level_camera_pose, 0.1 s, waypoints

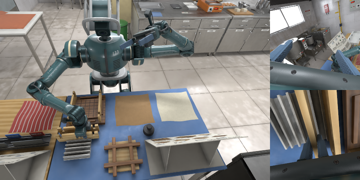R -254 807 401, -1 100 0, -12 0 99, 12. L -2 310 550, -66 2 -75, -64 51 58, 110. Base. Camera 862, 3 72 69, 100 -4 0
R436702350499600500488500599012 L500577387434502425436551558110 B500500500

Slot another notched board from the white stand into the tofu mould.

R436701350499600499489501599000 L499578387434502425437552557070
